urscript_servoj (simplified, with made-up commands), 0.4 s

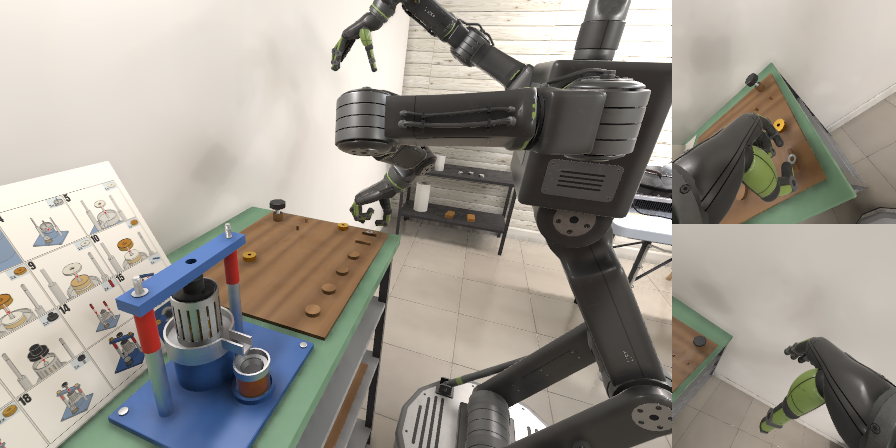R joints 119 43 -86 87 -96 89 -137, 548 -223 415, 0 0 -100, 100 0 0, 96, tips 15 -12 123, 21 106 124, 4 106 125, -13 107 122, -28 104 102. L joints 87 13 -113 115 41 -82 114, 409 -11 35, 0 0 -100, -100 0 0, 14, tips 17 -26 107, 17 -67 108, 6 -44 74, -10 -40 66, -21 -39 60. Torso joints 454. Base. Camera 193 816 416, 32 -85 -41, -93 -37 4
right: servoj([2.0785, 0.7564, -1.4950, 1.5137, -1.6705, 1.5459, -2.3867])
right: rq_move(0)
right: set_thumb([0.015, -0.012, 0.123])
right: set_index([0.021, 0.106, 0.124])
right: set_middle([0.004, 0.106, 0.125])
right: set_ring([-0.013, 0.107, 0.122])
right: set_little([-0.028, 0.104, 0.102])
left: servoj([1.5135, 0.2325, -1.9743, 2.0040, 0.7076, -1.4398, 1.9813])
left: rq_move(217)
left: set_thumb([0.017, -0.026, 0.107])
left: set_index([0.017, -0.067, 0.108])
left: set_middle([0.006, -0.044, 0.074])
left: set_ring([-0.010, -0.040, 0.066])
left: set_little([-0.021, -0.039, 0.060])
set_torso([0.454])
set_base([0.000, 0.000, 0.0000])

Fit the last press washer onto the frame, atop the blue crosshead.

left: servoj([1.5125, 0.2370, -1.9760, 2.0068, 0.7049, -1.4386, 1.9809])
set_base([0.000, 0.000, -0.0002])
